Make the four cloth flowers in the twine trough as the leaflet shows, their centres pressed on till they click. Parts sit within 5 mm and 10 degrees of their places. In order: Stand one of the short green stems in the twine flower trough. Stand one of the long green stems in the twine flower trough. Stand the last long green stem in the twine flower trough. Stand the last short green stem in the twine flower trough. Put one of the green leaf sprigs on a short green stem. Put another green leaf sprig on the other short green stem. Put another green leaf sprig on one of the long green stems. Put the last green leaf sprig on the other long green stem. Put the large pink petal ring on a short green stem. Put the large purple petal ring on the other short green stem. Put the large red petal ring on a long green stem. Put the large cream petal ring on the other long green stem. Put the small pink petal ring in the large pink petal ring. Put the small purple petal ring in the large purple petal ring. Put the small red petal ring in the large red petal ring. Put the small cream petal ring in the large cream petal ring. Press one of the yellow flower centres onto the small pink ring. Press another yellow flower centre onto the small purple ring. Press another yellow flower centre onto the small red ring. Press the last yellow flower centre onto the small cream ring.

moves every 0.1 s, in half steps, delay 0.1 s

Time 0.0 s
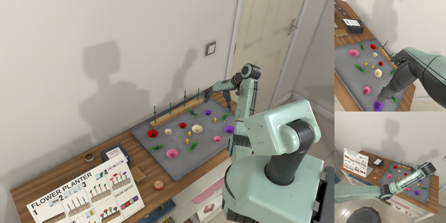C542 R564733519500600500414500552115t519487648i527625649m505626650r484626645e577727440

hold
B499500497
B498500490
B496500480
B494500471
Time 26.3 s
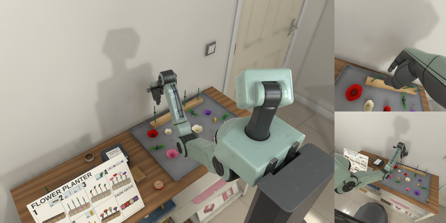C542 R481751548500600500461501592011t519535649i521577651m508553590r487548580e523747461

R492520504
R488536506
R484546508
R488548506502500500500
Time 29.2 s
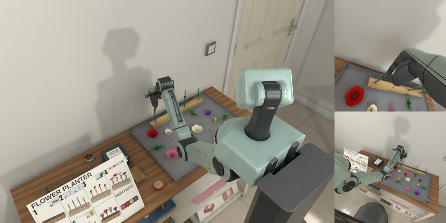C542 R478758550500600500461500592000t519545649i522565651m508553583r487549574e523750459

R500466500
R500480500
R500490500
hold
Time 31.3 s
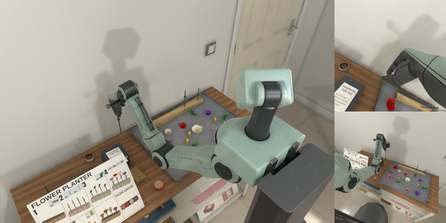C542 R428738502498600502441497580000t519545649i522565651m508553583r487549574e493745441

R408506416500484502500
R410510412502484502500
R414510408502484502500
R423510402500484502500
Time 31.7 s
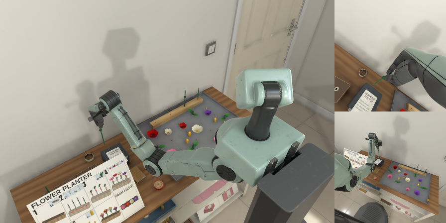C542 R410739485497600503433496574000t519545649i522565651m508553583r487549574e487745433

R429508398500484502500
R435508394500484502500
R439510392502486502500
R437512392502488502500
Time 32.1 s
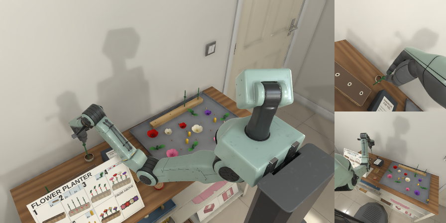C542 R393741459496600503424495564000t519545649i522565651m508553583r487549574e479745418

R435514396500490502500
R438514410500492502500
R444514424500492502500
R452512441
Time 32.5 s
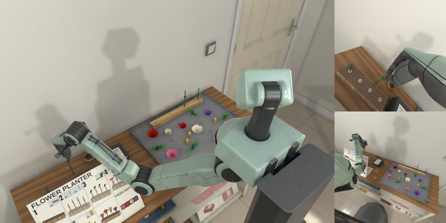C542 R381744441496600504420494560000t519545649i522565651m508553583r487549574e475744409

R463510455500496502500
R477506469
R484502484
R492500494
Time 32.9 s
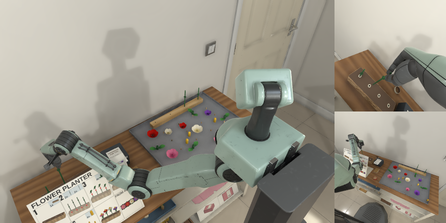C542 R373746431495600504418494558000t519545649i522565651m508553583r487549574e472741403

R498500498
hold
hold
R502504496
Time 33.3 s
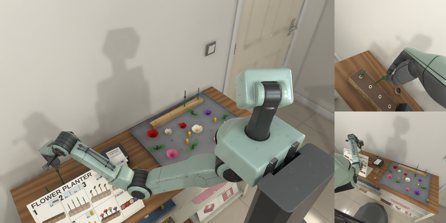C542 R372746431495600504418494558000t519545649i522565651m508553583r487549574e472741403

R504510492
R504516490
R502518492
R502516496
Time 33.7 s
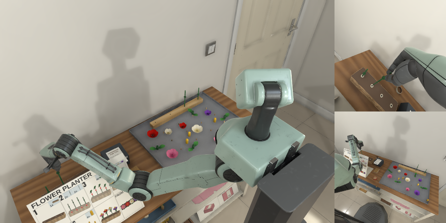C542 R373749429495600504418494557000t519545649i522565651m508553583r487549574e473743402

R500512500t502504499r500500499
R500512504
R500512504
R500510502
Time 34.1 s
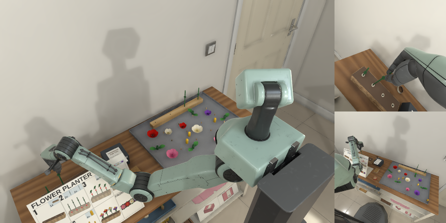C542 R373752429495600504418494557000t520545649i522565651m508553583r487549573e474744402

R500508502
hold
R500502500
hold
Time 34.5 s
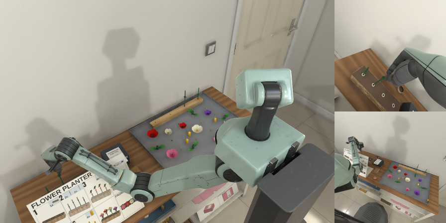C542 R373753430495600504418494558000t520545649i522565651m508553583r487549573e474745402

hold
R500506500
R502514500
R502522498
R502524498
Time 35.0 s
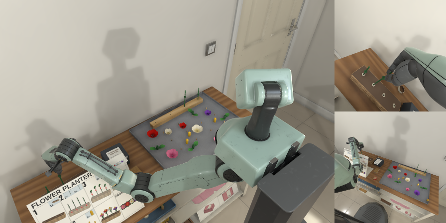C542 R373755430495600504418494557000t520545649i522565651m508553583r487549573e475746402

R502522500
R500520500
R500516500
R500512500
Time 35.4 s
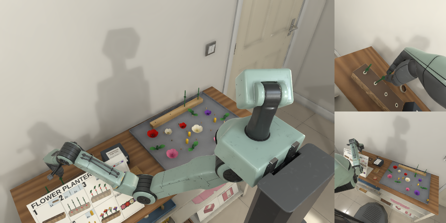C542 R373760429495600504418494558000t520545649i522565651m508553583r487549573e477748401

R500506500
hold
hold
Rt500502499i500497499
Rt500501500i500499500
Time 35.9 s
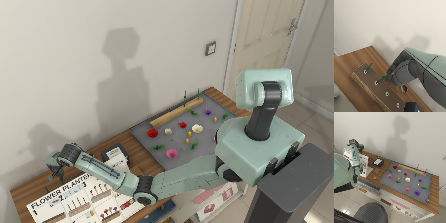C542 R373762429495600504418494557000t520545649i522565651m508553583r487549573e477749401

Rt500499500i500501500
Ri500501500
Rt500499500i500501500
Rt501499500i500502500
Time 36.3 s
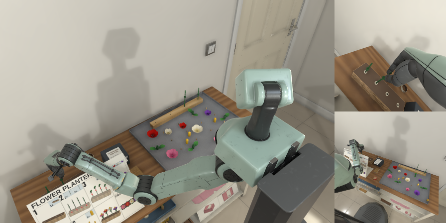C542 R373762429495600504418494557000t520543649i522567651m508553583r487549573e477749401

Rt500495500i499505500
Rt500494500i499507499m500500503r500499503
Rt499496500m500500505r500499505
Rt500499500m500499504r500500505
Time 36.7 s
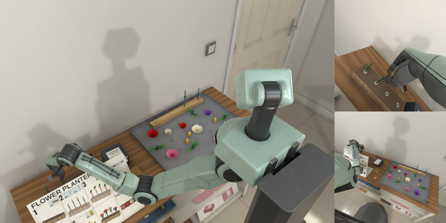C542 R373762429495600504418494557004t520539649i521571651m508553583r487549574e477749401

Rt500501500i500501500m500500503r500500503
Rm500500502r500500502
hold
hold
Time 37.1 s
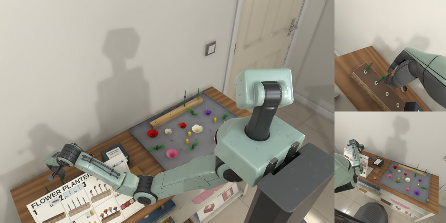C542 R373762429495600504418494557006t520538649i521574650m508552589r487548579e477749401

R500488500t500497500i500503500
R502474502
R512460512i499503500
R525454529500502500500m500500501
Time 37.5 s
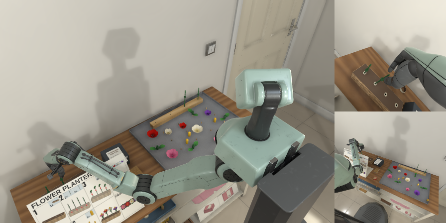C542 R374757430495600504418493557010t519536649i521577650m508552589r487548579e476747402

R550466557498504500500
R574486584498506500500
R587496598500510500500
R589496600500512498500
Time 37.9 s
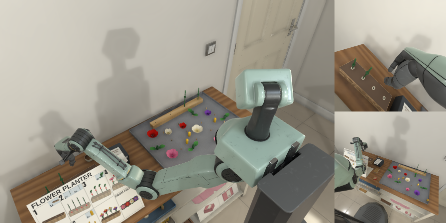C542 R386752444494600503421493560010t520536649i520577650m508552590r487548579e480750408

R591496596498512498500
R591496596498512498500
R591494596500514498500
R594494595498516496500
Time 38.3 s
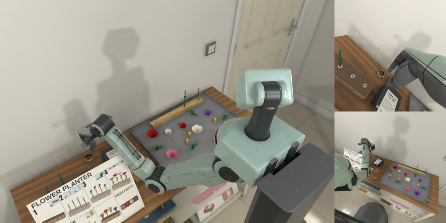C542 R406751465494600503427494568010t520536649i520577650m508552590r487548579e489755418

R594494595498516496500
R594494593500518498500
R594494593500518498500
R594492593498518498500
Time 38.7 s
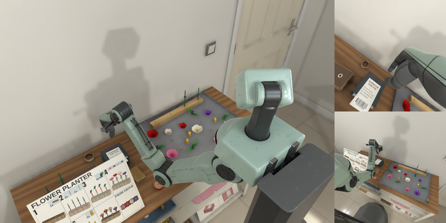C542 R429749488496600503437495577010t520536649i520577650m508552590r487548579e499758431

R594492591498520498500
R594494591500520498500
R594496591500518498500
R594496591500518498500
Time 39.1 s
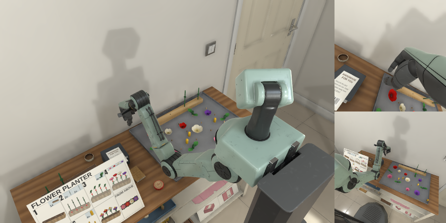C542 R447748506497600502447496585010t520536649i520577650m508552590r487548579e506757439

R594496593500520498500
R592498594498520498500
R592500594500518498500
R590504594500518498500
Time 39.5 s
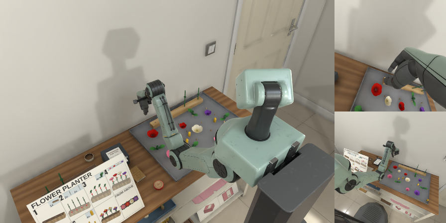C542 R468747526498600501460498592010t520536649i520577650m508552590r487548579e515754449

R587506596500518498500
R587508598500518500500
R585510598502516500500
R585512596502514498500
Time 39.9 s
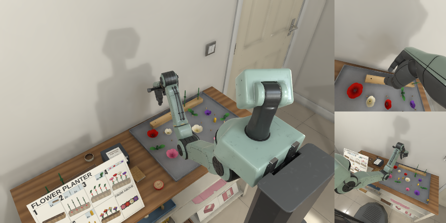C542 R490749550499600500474500596010t520536649i520577650m508552590r487548579e526748462

R587510596502514498500
R590508594502514500500
R592506588502512500500
R594504583502510500500
